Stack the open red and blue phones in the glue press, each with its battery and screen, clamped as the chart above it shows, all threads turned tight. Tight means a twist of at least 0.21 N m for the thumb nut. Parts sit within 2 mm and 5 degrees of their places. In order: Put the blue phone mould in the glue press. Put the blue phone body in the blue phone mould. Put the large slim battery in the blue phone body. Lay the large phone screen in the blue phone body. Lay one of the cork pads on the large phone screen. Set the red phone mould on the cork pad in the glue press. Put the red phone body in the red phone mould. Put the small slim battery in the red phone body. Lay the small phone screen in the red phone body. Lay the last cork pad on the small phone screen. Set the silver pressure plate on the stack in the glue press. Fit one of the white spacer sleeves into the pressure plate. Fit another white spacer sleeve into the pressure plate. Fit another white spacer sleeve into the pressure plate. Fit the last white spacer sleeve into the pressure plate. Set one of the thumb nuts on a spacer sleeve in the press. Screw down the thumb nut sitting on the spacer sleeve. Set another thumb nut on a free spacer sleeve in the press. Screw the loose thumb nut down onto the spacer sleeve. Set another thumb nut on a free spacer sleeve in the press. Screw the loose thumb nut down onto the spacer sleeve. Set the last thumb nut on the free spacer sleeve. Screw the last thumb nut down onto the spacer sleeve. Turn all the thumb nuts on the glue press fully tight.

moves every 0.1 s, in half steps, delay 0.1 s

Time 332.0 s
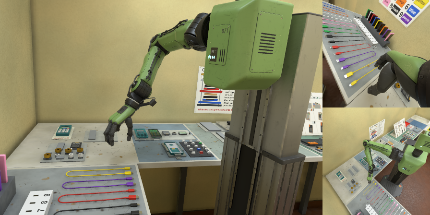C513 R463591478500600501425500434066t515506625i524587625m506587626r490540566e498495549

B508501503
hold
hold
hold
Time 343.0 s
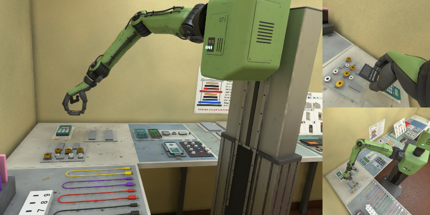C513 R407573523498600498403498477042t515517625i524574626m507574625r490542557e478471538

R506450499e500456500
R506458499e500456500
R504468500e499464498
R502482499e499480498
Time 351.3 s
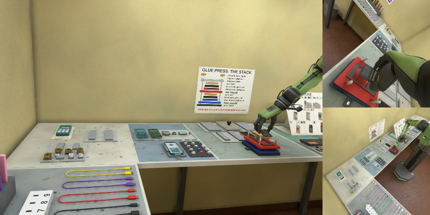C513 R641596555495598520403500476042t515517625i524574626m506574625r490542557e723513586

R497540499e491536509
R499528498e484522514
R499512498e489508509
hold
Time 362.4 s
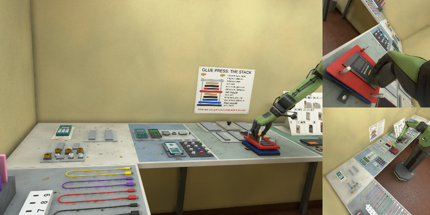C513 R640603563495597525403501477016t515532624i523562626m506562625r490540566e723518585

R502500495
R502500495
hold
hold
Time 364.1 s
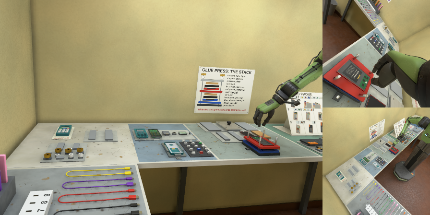C513 R640585562495597525403501477016t515532624i523562626m506562625r490540566e723501584

hold
hold
hold
hold
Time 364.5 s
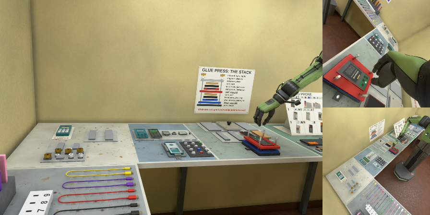C513 R640586562495597525403501477016t515532624i523562626m506562625r490540566e723501584

R500514529496500500500t500492500i500507500m500507500
R498528560489500500500t500484500i500516500m500516500
R500534588485500500500t500478500i500522500m500522500
R502528602482500499500
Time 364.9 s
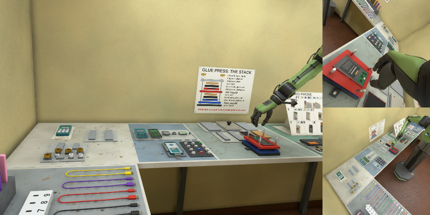C513 R640590572495598519403499477044t515518624i523577626m506577626r490540566e718494589

R502516608481500497500
R504502603483502497500
R503490591485502496500
R501484576488500497500
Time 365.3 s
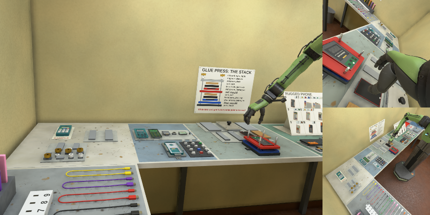C513 R641592594497600506402498478062t515508624i523585626m506585625r490540566e708485595

R499482557490500498500
R500484539494500496500
R501490522497500497500
hold
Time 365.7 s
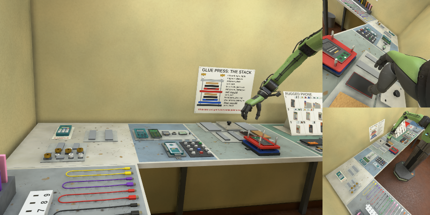C513 R641589603499600500402499478063t515508624i523585626m506585625r490540566e703481597

hold
hold
hold
hold
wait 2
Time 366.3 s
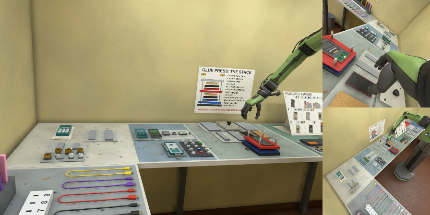C513 R641589603499600500402499478063t515508624i523585626m506585625r490540566e703481597

hold
R500504500
R500514500e502514499
R500528500e502530499
R499544498e504542498
R497554499e509552496
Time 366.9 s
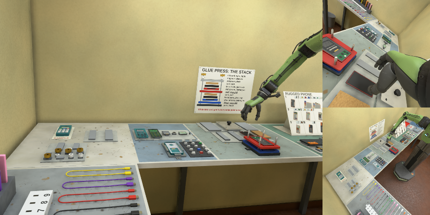C513 R642593603499600500402499478063t515508624i523585626m506585625r490540566e704486597

R498556501e509554496
R498554501e505550498
R496554502e505550498
R496550500e502546499
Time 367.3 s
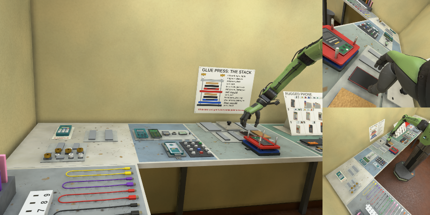C513 R642604603498600501402498479063t515508624i523585626m506585625r490540566e705498596

R496550502e500546500
R496548502e500544500
R496542502e495540502
R497528499e491526504
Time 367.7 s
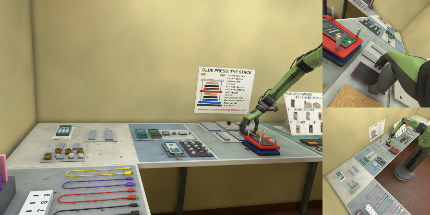C513 R642613603498600501402499479063t515508624i523585626m506585625r490540566e704507597

hold
R502500499
hold
Ri501501499m501500500
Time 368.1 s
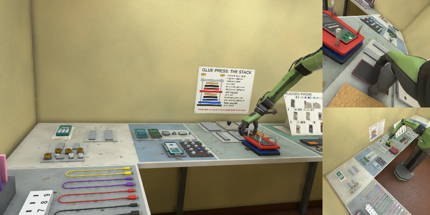C513 R641616603499600500402499478063t515508624i523585626m506585625r490540566e703508597

hold
hold
Rt499501500
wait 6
Ri500499501
hold
hold
R501498497m500500501
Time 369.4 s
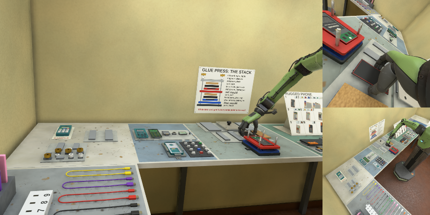C513 R641616603499600500402499478063t515508624i524585626m507585625r490540566e703508597

Rt499506500i500497499m500496500
R501500497500498500500t500506500i500496500m500495500
R501500497i500495500m500495500
Rt501502500i500499500m500499500
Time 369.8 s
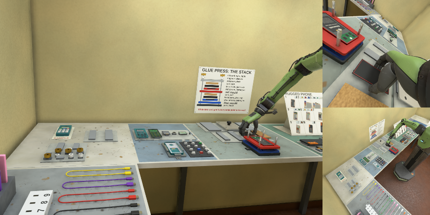C513 R642615602499600500403499477056t514511624i524582626m507582625r490540566e703508597

Rt501506500i499498500m500498500r500500498
Rr500500497
Rt500507500i499497500m500497500
Ri500497500r500500497
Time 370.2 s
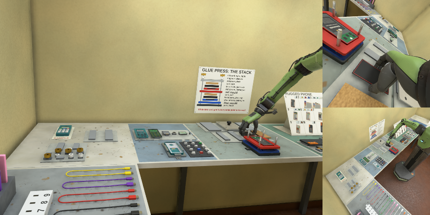C513 R642615602499600500403499477056t515512624i523582626m506582626r490540563e703508597

Rr500500497
Rm500497499
Rr500501498
hold
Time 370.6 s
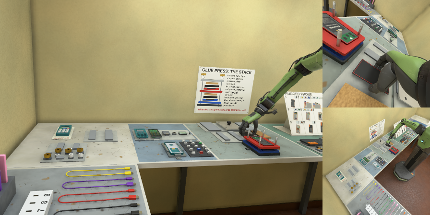C513 R642615602499600500403499477055t515512625i524582626m506582625r490541560e703508597

R500492500e500492500
R500476500e502478499
R500460500e500462500
R501448497e496452502
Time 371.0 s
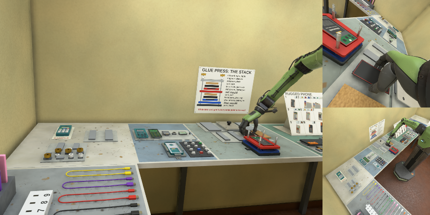C513 R641611603499600500403499477055t515512625i524582626m506582625r490541560e703503597

R501440497e490446502
R502444499e492448501
R504446498e496452502
R504446498e498454501
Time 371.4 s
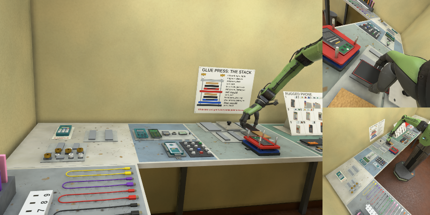C513 R641600603500600499403500477055t515512625i524582626m506582625r490541560e702492597

R504446498e498454501
R504452498e502458499
R503462497e510464498
R503478497e508480499
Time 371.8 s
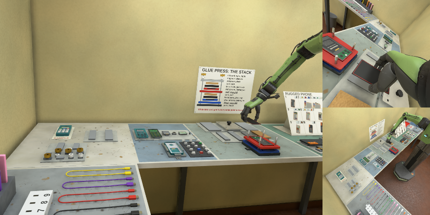C513 R641591602500600500403499477055t515512625i524582626m506582625r490541560e703483597

hold
hold
hold
hold
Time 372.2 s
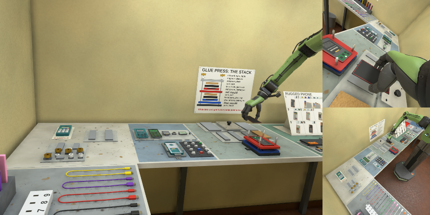C513 R642590602499600500403499477055t515512625i524582626m506582625r490541560e703482597

R496504471
R493508440504500500500
R491508416507500501500
R493502405507502501500
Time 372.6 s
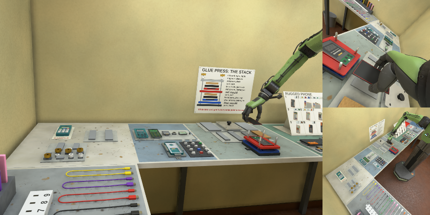C513 R640592592499600503403500477055t515512625i524582626m506582625r490541560e705484596

R495494399507502501500
R497484400507500501500
R499476404507500501500t499506499r500501499
R500470412504500500500
